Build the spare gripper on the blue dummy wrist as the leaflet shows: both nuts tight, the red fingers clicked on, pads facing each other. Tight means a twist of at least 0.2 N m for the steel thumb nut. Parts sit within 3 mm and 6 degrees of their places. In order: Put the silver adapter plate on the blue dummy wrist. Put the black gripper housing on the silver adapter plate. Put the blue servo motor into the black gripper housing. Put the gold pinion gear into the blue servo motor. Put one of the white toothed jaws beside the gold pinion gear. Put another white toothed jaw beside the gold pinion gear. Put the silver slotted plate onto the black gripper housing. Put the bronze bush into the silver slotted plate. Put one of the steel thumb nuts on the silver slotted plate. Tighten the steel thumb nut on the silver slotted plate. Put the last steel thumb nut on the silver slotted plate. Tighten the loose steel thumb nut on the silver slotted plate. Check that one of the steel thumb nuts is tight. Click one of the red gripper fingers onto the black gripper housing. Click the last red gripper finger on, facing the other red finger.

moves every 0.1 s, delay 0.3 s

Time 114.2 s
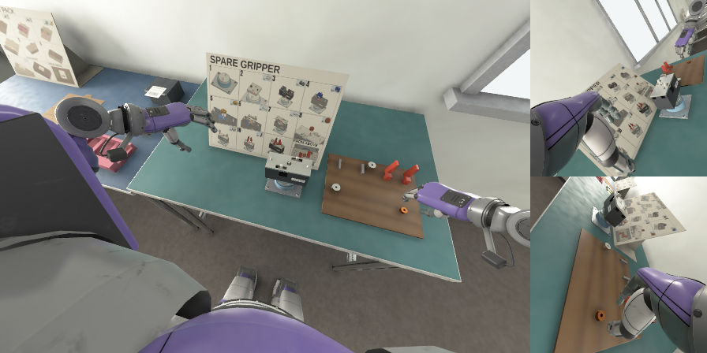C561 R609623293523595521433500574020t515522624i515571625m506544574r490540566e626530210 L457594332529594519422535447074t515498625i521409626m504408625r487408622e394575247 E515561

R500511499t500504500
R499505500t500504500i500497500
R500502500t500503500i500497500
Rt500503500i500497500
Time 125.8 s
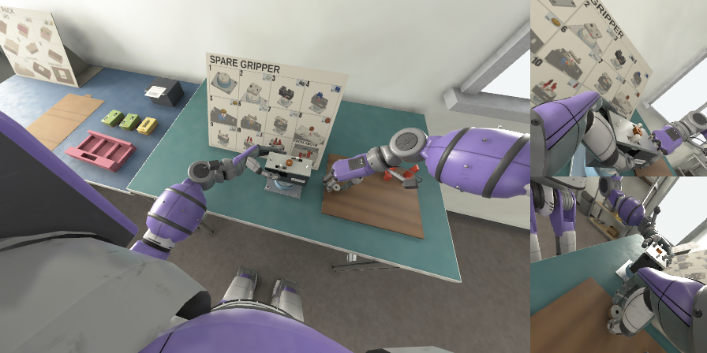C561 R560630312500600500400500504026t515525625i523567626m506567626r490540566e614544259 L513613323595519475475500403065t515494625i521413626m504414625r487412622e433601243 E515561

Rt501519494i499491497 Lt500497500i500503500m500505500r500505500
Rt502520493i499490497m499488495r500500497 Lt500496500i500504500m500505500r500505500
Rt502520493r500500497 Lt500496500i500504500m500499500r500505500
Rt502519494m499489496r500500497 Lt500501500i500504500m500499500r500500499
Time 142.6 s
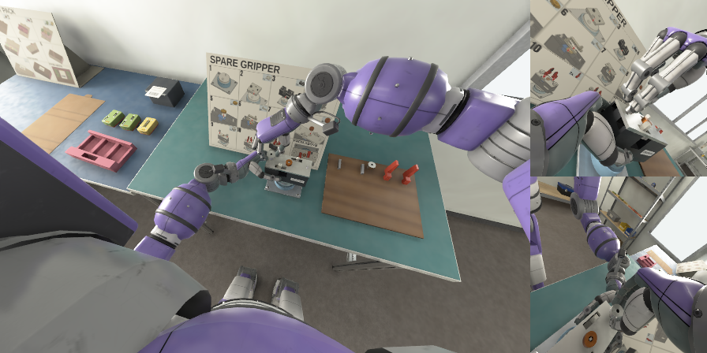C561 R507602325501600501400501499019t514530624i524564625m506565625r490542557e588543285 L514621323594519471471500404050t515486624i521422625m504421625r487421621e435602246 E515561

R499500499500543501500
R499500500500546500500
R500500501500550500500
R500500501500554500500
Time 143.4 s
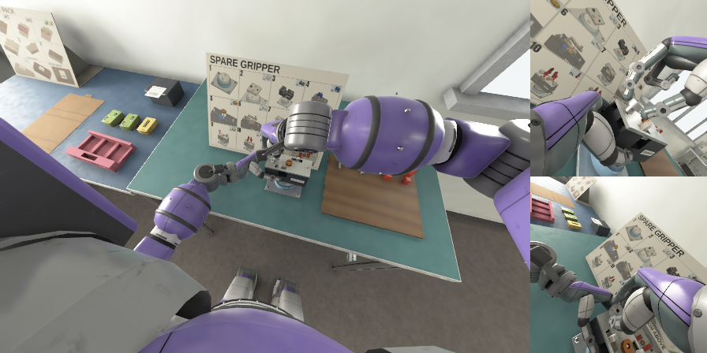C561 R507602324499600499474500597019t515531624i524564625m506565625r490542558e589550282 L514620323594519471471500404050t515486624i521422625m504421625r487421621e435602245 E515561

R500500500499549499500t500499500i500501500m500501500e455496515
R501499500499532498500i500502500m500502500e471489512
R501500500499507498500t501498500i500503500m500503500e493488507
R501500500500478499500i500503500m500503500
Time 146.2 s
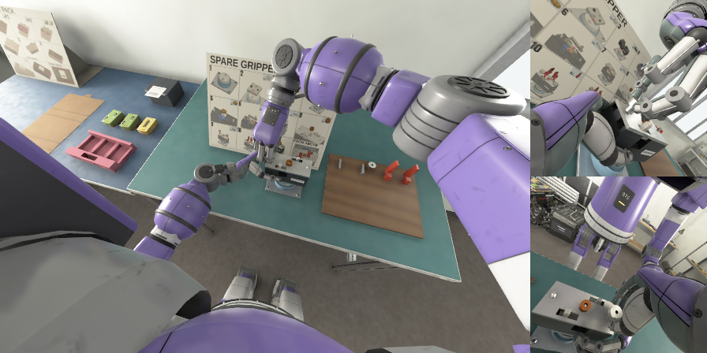C561 R507602324499600499453499412022t516528624i524565625m506565625r490540566e563543295 L514620322594519471471500404050t515486624i522422625m504421625r488421622e435602245 E515561

Rt501519494i499493498r500500497
R500500500500500499500t501517495i499494498m500494498r500500497
Rt501515495i499495498m500495498r500500497
Rt501513497i500496499m500496499r500501497
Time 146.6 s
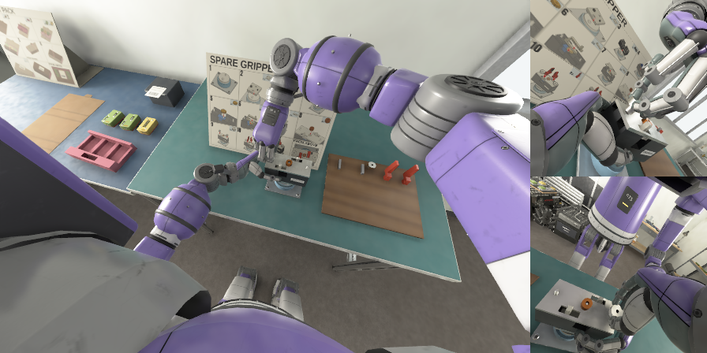C561 R507602324499600500454499411017t515531624i523562625m506563624r490540562e562543295 L514620322594519471471500404050t515486624i522422625m504421625r488421622e435602245 E515561

R500500500501501499500t501511497i500497499m500497499
R500500500501504499500r500501498
R500501500500514500500t500510497r500501498 Lt500463490
R500501500500533500500m500497499e534502491
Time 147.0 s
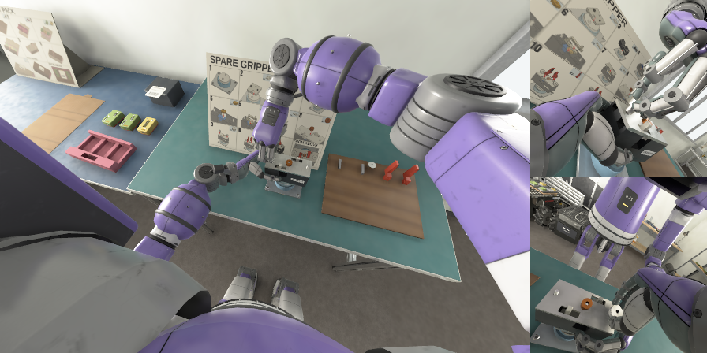C561 R507602324499600500455499411018t515530624i523563625m506563625r490541558e562543295 L514620322594519471471500404050t515486624i522422625m504421625r488421622e435602245 E515561

R500501500500550500500r500501499
R501500500500557500500r500501500e554499480
R501500500500556501500t502511497m500496498
R500500500500551501500t503512497
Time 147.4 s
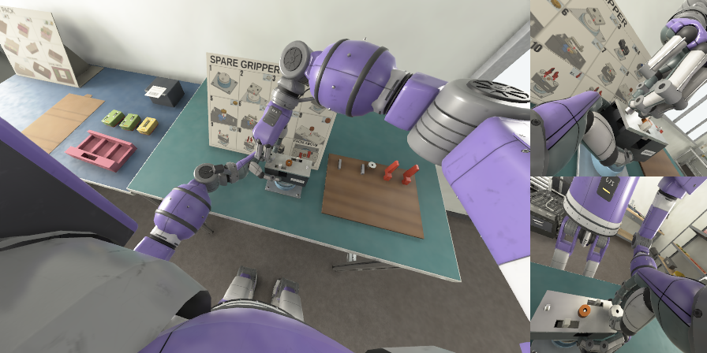C561 R507602324500600500429500430018t515530624i524563624m506563625r490542556e568544293 L514620322594519471471500404050t515486624i522422625m504421625r488421622e435602245 E515561

R500500500500548500500t503513497i499495499m500494498
R500500500500543500500t503514496
R500500500501540501500t502513496
R500500500501539501500t502512497
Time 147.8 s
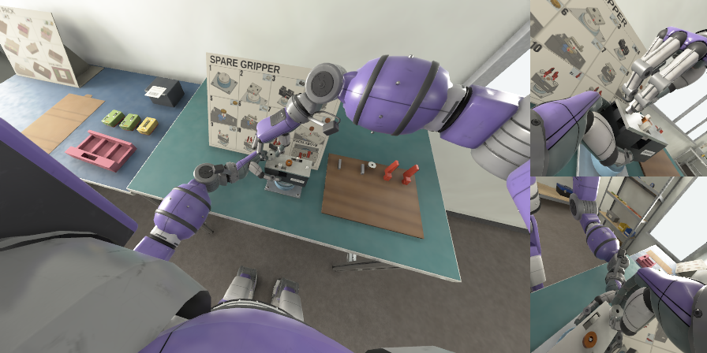C561 R507602324501600500400501500018t515530624i524563625m506564624r490543556e588542285 L514620322594519471471500404050t515486624i522422625m504421625r488421622e435602245 E515561

R500501499500540500500t502511497
R499501500500543500500t502510497i499495499m500495498
R499501501500548500500t502509498i499496499m500496499
R500500501501553500500t502508498
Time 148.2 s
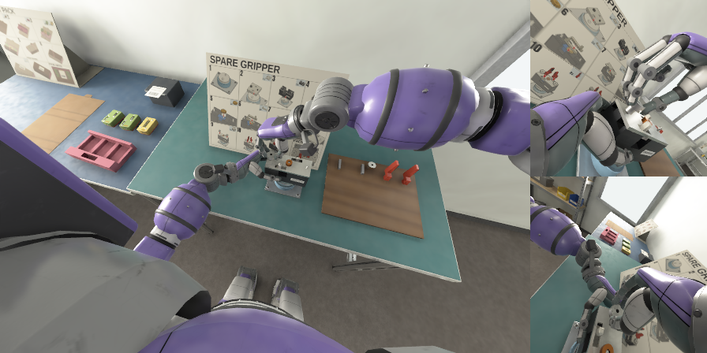C561 R507602324500600500416500555018t515531624i524563625m506564625r490543556e594538282 L514620322594519471471500404050t515486624i522422625m504421625r488421622e435602245 E515561

R500500501501557499500
R500500501500558499500t502507498i500497499e456523515
R500501501500559499500t501505499i500498499m500497499
R500501501500558499500t500501500i500499500m500499500e447517513
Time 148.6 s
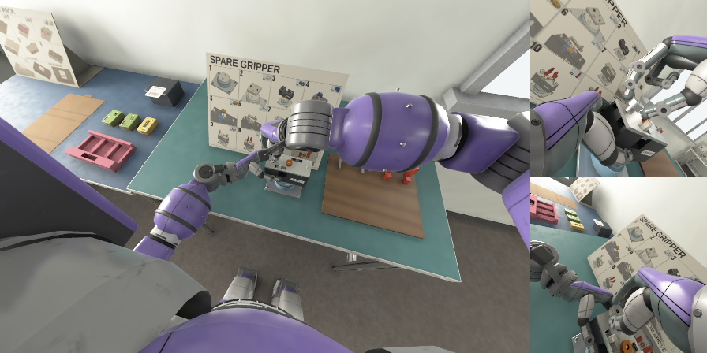C561 R507602324499600500472500596018t515531624i523564625m506564625r490543556e590547283 L514620322594519471471500404050t515486624i522422625m504421625r488421622e435602245 E515561

R500500500500553498500t499500500i500501500m500501500e451508513
R500500500500534498500t500499500i500502500m500502500e469496511
R500500500500510498500t501499500i500503500m500503500e490489507
R501500500500480499500t501498500
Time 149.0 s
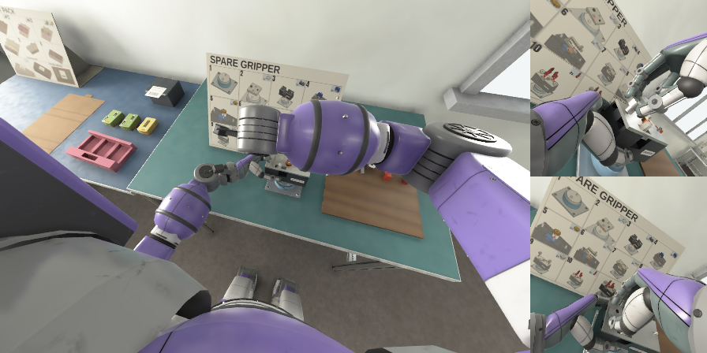C561 R506602325498600500552501586020t515529624i524564625m507564625r490543556e571556288 L514621323594519471471500404050t515486624i522422625m504421625r488421622e435602246 E515561

R501500500500459499500e536480497
R502500500500449499500t500498500r500499503 Lt501463490
R501500500500447500500i500501500r500498506e545478489
R500500500500446500500r500498506
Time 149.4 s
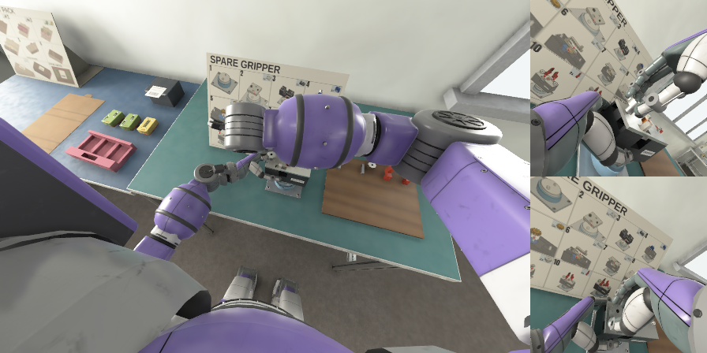C561 R506602324499600500551500586024t515527624i524567625m507567625r490543556e566553291 L514621323594519471470500404050t515486624i522422625m504421625r488421622e435602245 E515561

R500499500500447500500r500499505
R501499500500447500500r500499504e531476487
R501500500500450501500r500500503
R501499501500455501500r500500502
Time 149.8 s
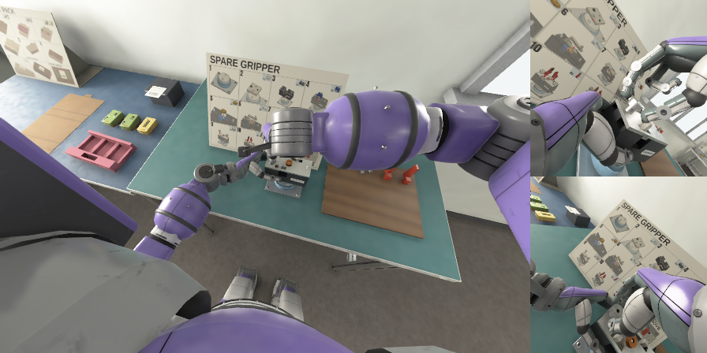C561 R506603324501600500479500598026t515526624i524568625m507568625r490541562e584544287 L514621323594519471471500404050t516486624i522422625m504421625r488421622e435602245 E515561

R501499501500460501500
R501499502500463500500
R500500503500465500500
R499500503500466501500e495516502
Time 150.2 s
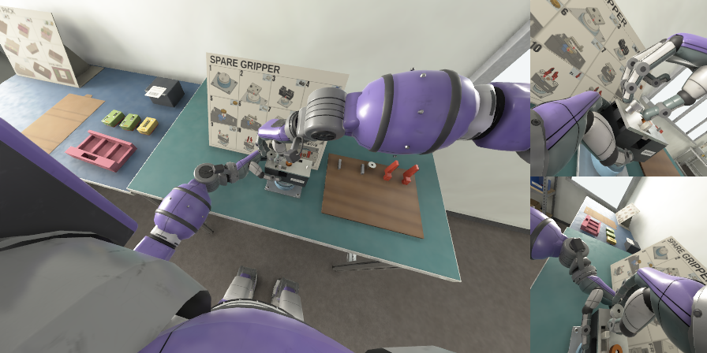C561 R507602324501600500423501563026t515526624i524568625m507568625r490540566e593535284 L514621323594519471471500404050t516486624i522422625m504421625r488421622e435602245 E515561

R499500501500463501500e493538500
R500500500500457500500e484541503
R501500500500452500500
R500500500500448500500
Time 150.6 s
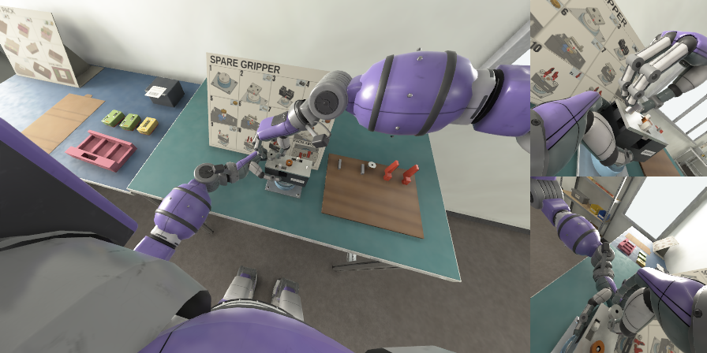C561 R507602325500600500402500517026t515526624i524568625m507568625r490540566e591532285 L514621323594519471471500404050t516486624i522422625m504421625r488421622e435602245 E515561

R499500500500447500500t500504500i500497500m500496500
R499500501500447499500t500505499i499499500m500498499e448496520
R500501501500453499500t501515497i499494499m499493498r500500498
R500500501501469499500t502524492i499490497m499490496r500500497
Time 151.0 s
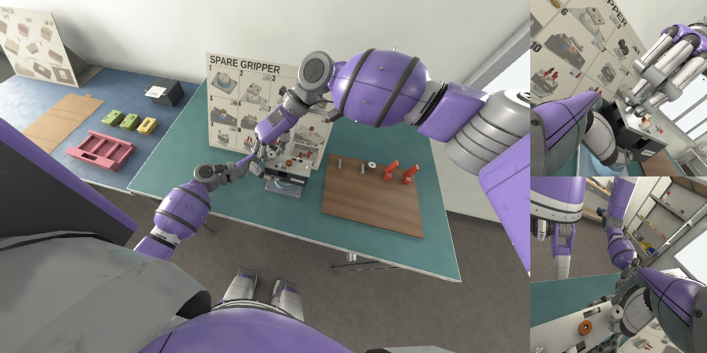C561 R507602324499600500413499450026t515526624i524568625m507568625r490540566e581544289 L514621323594519471470500404050t516486624i522422625m504421625r488421622e435602245 E515561

R500500500501485499500t502525491i499489497m499490496
R500500500501498498500t501524491m500490496r500500497
R499501500500510498500t499520493i499492498m500491497r500500497
R499501500500531499500t499518494i499493498m500492497e531501492
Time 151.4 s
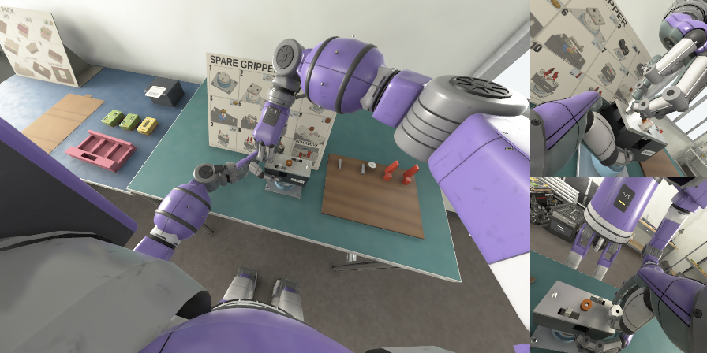C561 R507602324498600500452499412017t517531624i524563624m506563624r490540564e564543295 L514620322594519471471500404050t516486625i522422625m505421625r488422622e435602245 E515561

R500501500501549499500t499516495i499495499m500494498r500500497
R501500500501558499500t499513496i499497499m500495498
R501500500500557500500t499510497i499498499m500496499r500501497e549496478
R500500500500552501500t499508498m500497499
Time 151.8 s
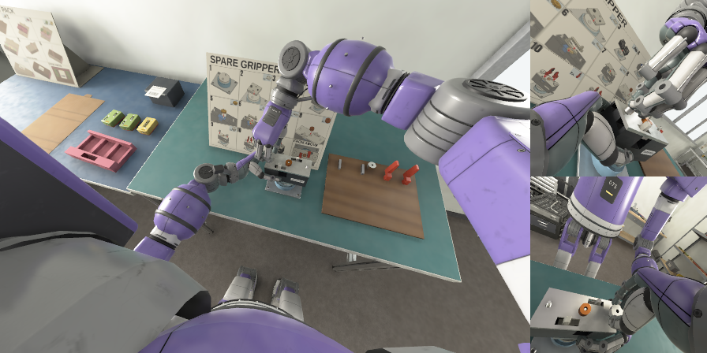C561 R507602324500600500430500428017t516531624i524563625m506563624r490540560e567543294 L514620322594519471471500404050t516486625i522422625m505421625r488422622e435602245 E515561

R500500500501546501500m500496499r500501498
R500501500500543501500t500508498r500501499
R500500500500541501500t500509498r500501499
R500500500500539501500t501510497r500502499
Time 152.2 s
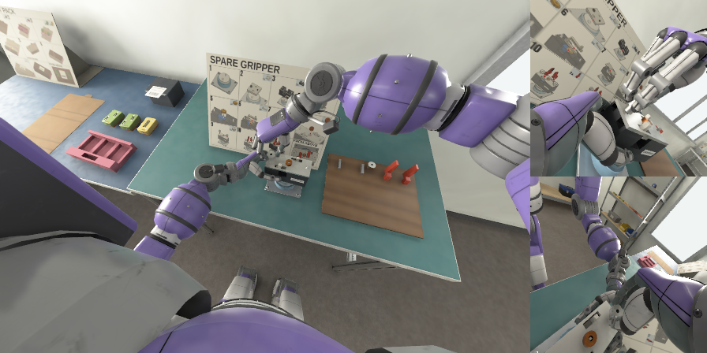C561 R507603325501600500400501498018t515530624i523563624m506564625r490541557e587542286 L514621323594519471471500404050t516486625i522422625m505421625r488421622e435602246 E515561

R500501500500540500500m500495498
R500501501499544500500
R500501501500548501500m500494498
R500500501501552500500t501512496i499496499m500493497
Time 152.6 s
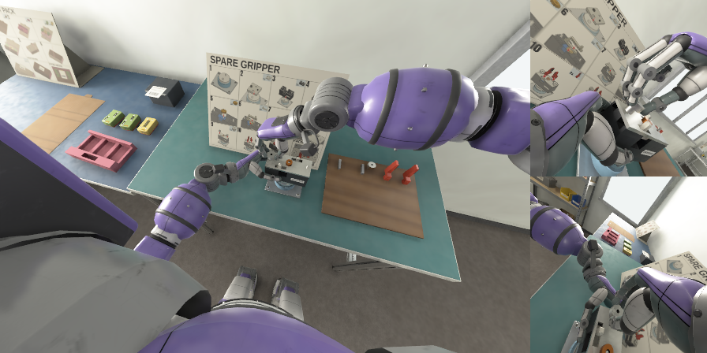C561 R507602324500600500415500553018t515531624i523563624m506564625r490543556e594538283 L514621323594519471470500404050t516486625i522422625m505421625r488421622e435602246 E515561

R500500501500556500500t501513496i499495499m500492497
R500500502500558500500t501514496i499494499e457524516
R500500501500559499500t501510497i500496499m500494498
R501500501500560498500t500503500i500499500m500499500e446517515
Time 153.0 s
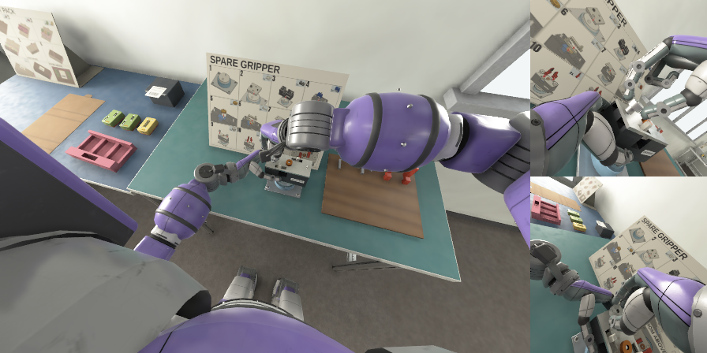C561 R506602324500600500469500595018t515531624i523564625m506564625r490544556e590547283 L514621323594519471470500404050t516486625i522422625m505421625r488421622e435602246 E515561

R501500500499555499500t500499500i500501500m500501500e451502514
R501500500499536499500i500502500m500502500e468493511
R501500500500518498500t500499500i500503500m500502500
Re494497503
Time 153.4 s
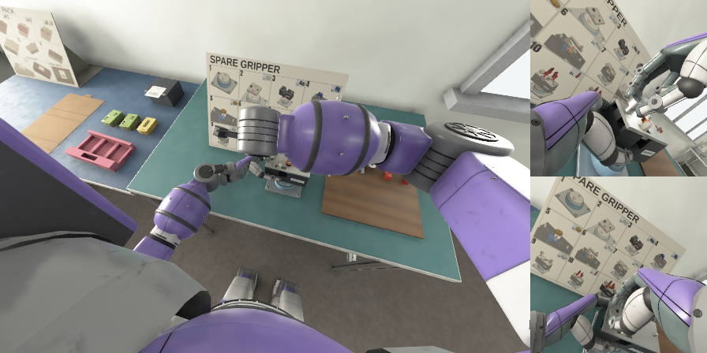C561 R506602324499600500550500587019t515529624i524563625m506564625r490544555e571556288 L514620322594519471470500404050t516486625i522422625m505421625r488421622e435602245 E515561

Ri499500500
Rt500501499i500499500
hold
R500500500500495500500e504494502
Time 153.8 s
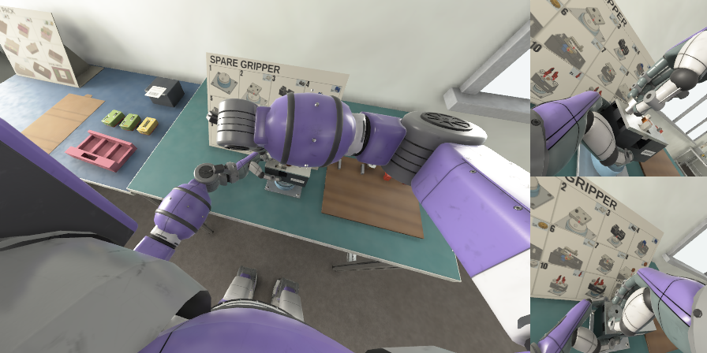C561 R507602325500600501570500572024t515528625i524566625m506567625r490544555e563554291 L514621323594519471470500404050t516486625i522422625m505421625r488421622e435602245 E515561

R500500500500477500500e519479503
R500500500500459500500
R501500500499450500500
R501501500499448500500
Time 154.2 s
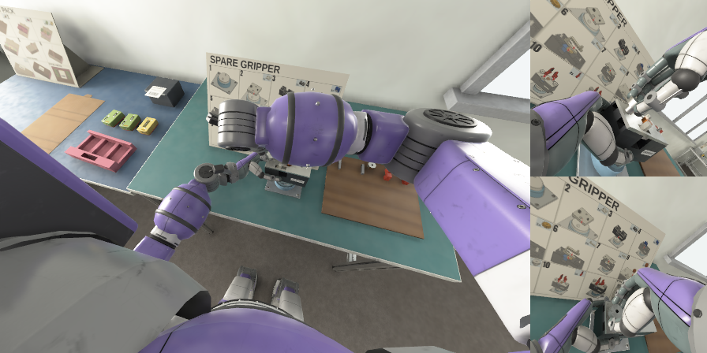C561 R506602324500600501565499576023t515528624i524565625m506567625r490544555e563553292 L514620322594519471470500404050t516486625i522422625m505421625r488421622e435602245 E515561

R500500500500448501500
R501499500500446501500e541480484
R501499499500446501500
R500500499499449501500
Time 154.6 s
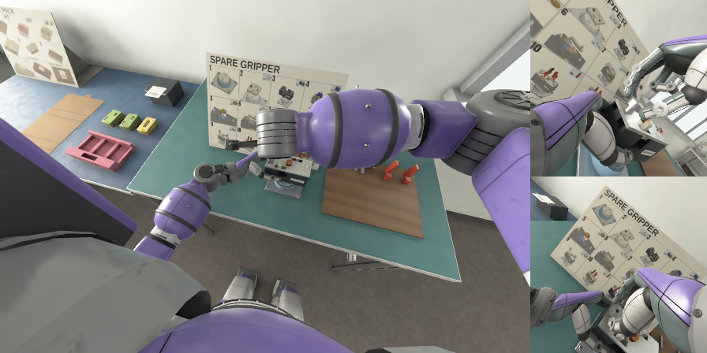C561 R507603325501600500501500600023t515528624i524565625m506567625r490544555e578544290 L514620323594519471470500404050t516486625i522422625m505421625r488421622e435602245 E515561

R500500500500456501500e510472496
R500499501500462501500
R501499501500466501500
R500500502500468501500t500499501
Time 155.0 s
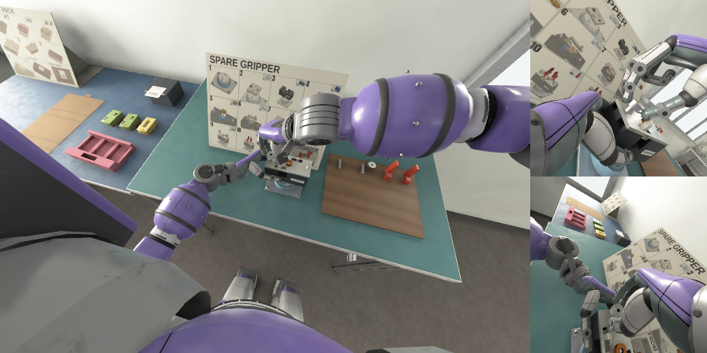C561 R506603324501600500433501574023t515528624i524566625m506567625r490544555e592536284 L514620322594519471471500404050t516486625i522422625m505421625r488421622e435602245 E515561

R500499502500469501500i500501500r500499503e497512502
R499499501500468500500t500498500r500498504e498533499
R500500500500463500500r500498504e491545500
R500500500500454500500t500499500r500499503
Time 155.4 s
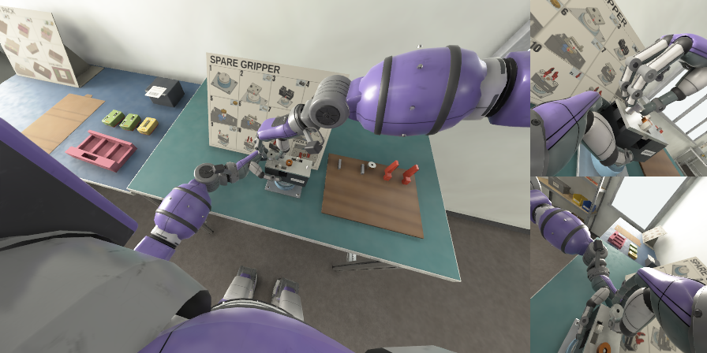C561 R507603325501600501406500534023t515528624i524565625m506567625r490544556e591526286 L514621323594519471471500404050t516486625i522422625m505421625r488421622e435602246 E515561

R500501500499449500500i500501500m500501500r500499504
R499500501500448500500m500500501r500499506
R500500500500446500500t500501500
R500501500500447499500t501509498i499496500m500496499r500500502e448496518
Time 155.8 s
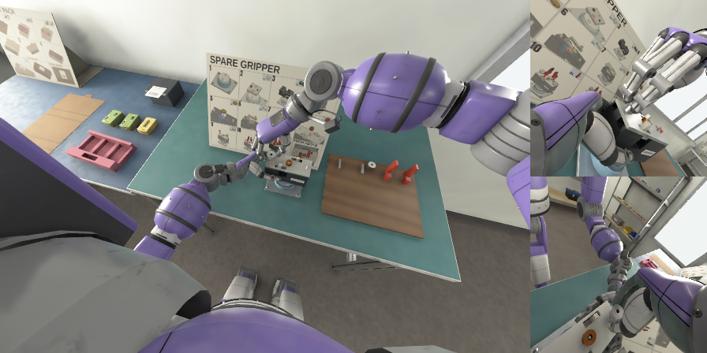C561 R507602324500600500403500477025t515526624i524566625m506567625r490541561e587541286 L514621323594519471471500404050t516486625i522422625m505421625r488421622e435602246 E515561

R500500501501460499500t500503500i500498500m500496499r500500501
R499500501501477499500t500505499
R500500500501493499500t500515495i500495498m500493497r500500498
R500501500501503498500t501526491i499490497m500490496r500500497
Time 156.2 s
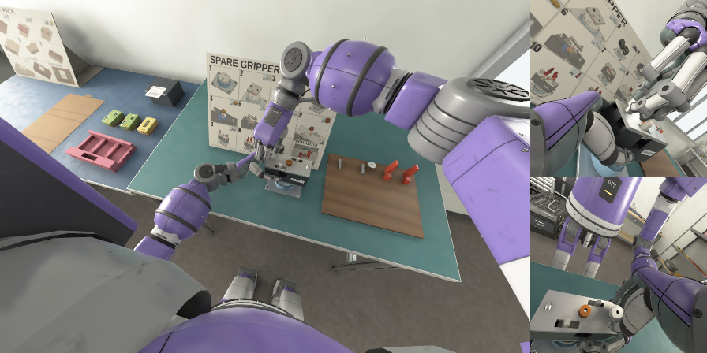C561 R507602324499600499443499418022t516528624i523565625m506565625r490540566e568543293 L514621323594519471471500404050t516486625i522422625m505421625r488422622e435602245 E515561

R500501501501521499500t501524491i499492497r500500497 Lt501463489i498521496m500510498
R500500500500541499500t502523492i499492498m499489496r500500497e540501489
R501500500500555499500t502521493i499493498m499490496r500500497
R500500500500557500500t501518494i499494498m499491496r500500497
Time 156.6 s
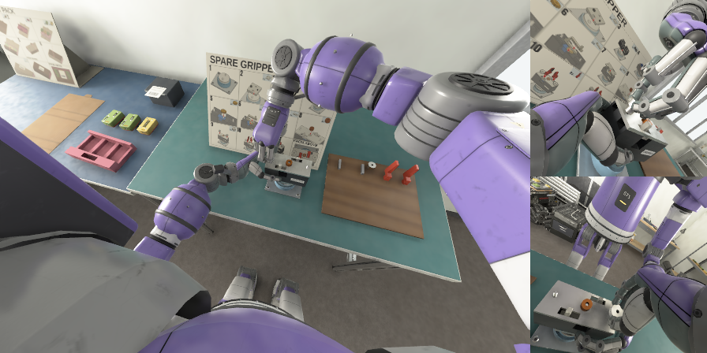C561 R507603324499600500449500414017t516530624i524562624m507563624r490540564e563542295 L514621322594519471471500404050t516486625i522422625m505421625r488422622e435602245 E515561

R500500500500555501500i499495499m500492497r500500497e546492480
R500500500501549501500t501515496i499496499m500493498r500501497e534480486
R500500500501545500500t501514496r500501497
R500500500500542500500t501513497i499496499m500493498
